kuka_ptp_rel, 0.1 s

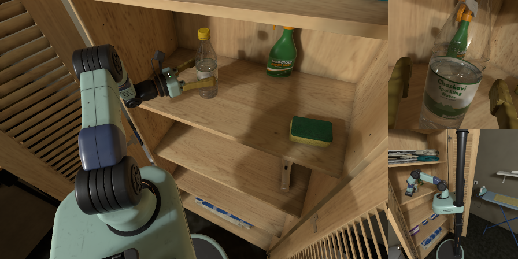R joints 7 57 100 -102 86 -22, 386 -260 1215, 10 -100 1, -100 -10 0, 100. Torso joints 933. Camera -128 -125 1611, 61 -9 -78, -28 -95 -11

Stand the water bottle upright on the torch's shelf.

PTP_REL {A1 0.61, A2 0.33, A3 -0.38, A4 -0.57, A5 -0.23, A6 0.02}
